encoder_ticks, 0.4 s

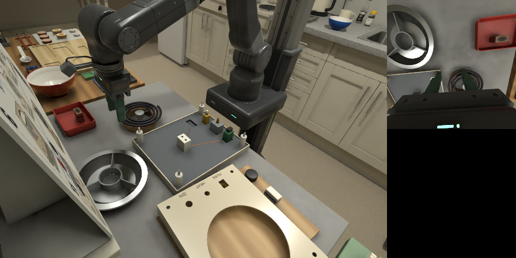R joints -7 43 65 0 72 9, 652 3 962, 0 0 -100, -3 -100 0, 49. Torso joints 415. Base. Camera 841 507 1345, -53 -55 -65, -76 65 8
1971,2539,2782,2045,2867,2148,49,415,0,0,2048

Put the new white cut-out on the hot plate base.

1856,2496,2857,2048,2837,2275,49,415,0,0,2048
